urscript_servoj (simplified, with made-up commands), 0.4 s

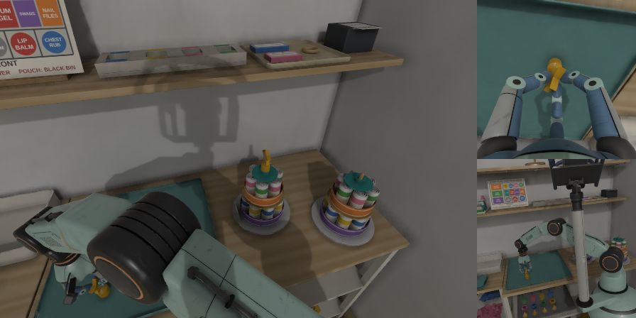R joints -44 54 63 -6 58 -14, 453 452 72, 1 0 -100, 48 88 0, 15, tips 0 -18 147, 12 8 146, -11 7 147. Torso joints 287. Base. Camera 52 178 730, 72 -29 -63, -37 -93 0
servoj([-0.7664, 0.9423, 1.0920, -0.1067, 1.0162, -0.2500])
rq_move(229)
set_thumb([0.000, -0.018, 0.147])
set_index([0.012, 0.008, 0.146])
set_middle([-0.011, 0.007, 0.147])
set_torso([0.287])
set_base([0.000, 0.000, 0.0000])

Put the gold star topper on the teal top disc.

rq_move(255)
set_thumb([0.000, 0.001, 0.138])
set_index([-0.009, -0.005, 0.132])
set_middle([0.009, -0.005, 0.132])
